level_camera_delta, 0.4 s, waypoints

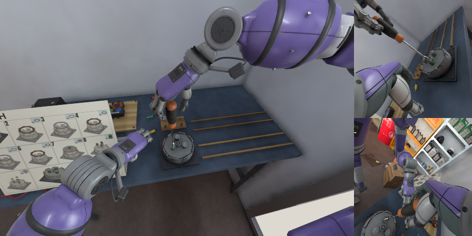R -14 270 274, -6 99 13, -92 0 -39, 45, tips 14 17 125, 24 76 125, 7 78 125, -10 41 62. L -135 444 250, -8 91 41, -58 29 -76, 70, tips 15 -4 125, 21 -89 125, 4 -89 125, -12 -90 122. Base. Camera 539, 0 74 68, 100 0 0

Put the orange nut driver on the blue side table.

R501500499521499509499t500500500i500500500m499499500r500499504 L500500500500500500501t500499500i500500500m500499500r500500500 B500500500
